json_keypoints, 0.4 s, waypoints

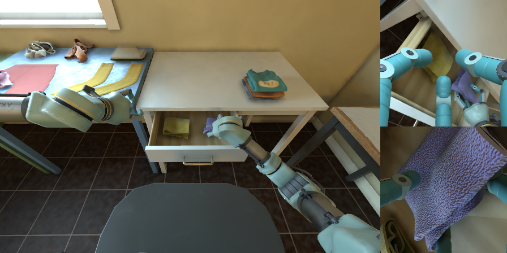R 602 -140 708, 65 -1 -76, -76 0 -65, 56, tips 0 -36 147, 32 18 146, -31 18 147. L 510 202 930, 76 -15 -64, 63 -11 77, 30, tips 0 23 147, 19 -11 147, -19 -11 147. Base. Head 0 49. Camera 103 1 1294, 66 0 -75, 0 -100 0
{"right": {"points": [523.6, -139.8, 798.7, 630.9, -140.5, 732.9, 573.4, -140.4, 683.2], "thumb": [0.0, -35.8, 147.0], "index": [31.9, 18.3, 146.4], "middle": [-30.5, 17.9, 147.0]}, "left": {"points": [419.0, 219.5, 1007.0, 525.2, 199.2, 949.3, 494.0, 204.8, 911.3], "thumb": [0.0, 23.2, 146.9], "index": [19.5, -11.4, 147.0], "middle": [-19.5, -11.2, 146.9]}, "base": [0.0, 0.0, 0.000], "head": [0.001, 0.850]}

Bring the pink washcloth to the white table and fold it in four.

{"right": {"points": [517.8, -139.2, 800.4, 623.9, -139.9, 732.6, 565.5, -139.8, 683.9], "thumb": [0.0, -35.9, 147.0], "index": [31.7, 18.1, 146.4], "middle": [-30.7, 18.0, 147.0]}, "left": {"points": [419.0, 219.5, 1007.0, 525.1, 199.3, 949.3, 494.1, 204.8, 911.3], "thumb": [0.0, 23.3, 146.8], "index": [19.7, -11.4, 147.1], "middle": [-19.5, -11.1, 147.0]}, "base": [0.1, 0.0, 0.000], "head": [-0.001, 0.850]}
